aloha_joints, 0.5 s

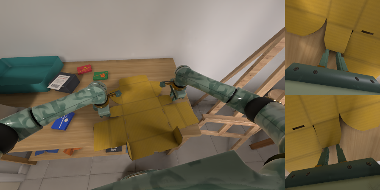R joints 44 44 -53 93 81 -100 -21, 489 -290 24, 12 -2 -99, 99 0 12, 24. L joints 62 25 -82 90 83 -98 10, 476 103 23, 12 2 -99, -99 -8 -12, 24. Torso joints 357. Base. Head -13 53. Camera 132 -17 586, 59 -14 -80, -23 -97 0
[1.090, 0.428, -1.432, 1.569, 1.441, -1.713, 0.182, 0.22, 0.773, 0.768, -0.929, 1.616, 1.415, -1.738, -0.374, 0.22, 0.357, 0.000, 0.000, 0.000, -0.230, 0.921]

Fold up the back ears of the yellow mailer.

[1.074, 0.513, -1.471, 1.805, 1.453, -1.787, 0.385, 0.22, 0.726, 0.837, -0.953, 1.816, 1.438, -1.779, -0.240, 0.22, 0.357, 0.000, 0.000, 0.000, -0.230, 0.919]
